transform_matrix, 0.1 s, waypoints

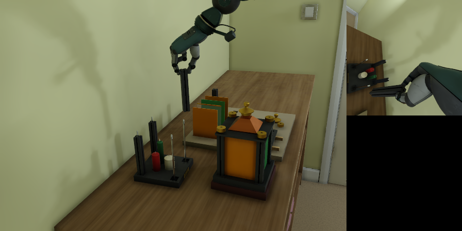R 673 -211 1103, 5 -36 -93, 99 13 0, 7, tips 15 31 124, 15 61 125, 6 45 62. Base. Camera 750 738 1353, -4 -92 -38, -100 6 -6
matrix: -0.117 0.992 0.046 0.673 0.925 0.126 -0.360 -0.211 -0.363 0.000 -0.932 1.103; gripper: 0.007; thumb: 0.015 0.031 0.124; index: 0.015 0.061 0.125; middle: 0.006 0.045 0.062
base: 0.000 0.000 0.000

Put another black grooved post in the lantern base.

matrix: -0.150 0.987 0.058 0.683 0.920 0.161 -0.358 -0.189 -0.363 -0.001 -0.932 1.091; gripper: 0.000; thumb: 0.016 0.042 0.121; index: 0.017 0.050 0.122
base: 0.000 0.000 -0.001
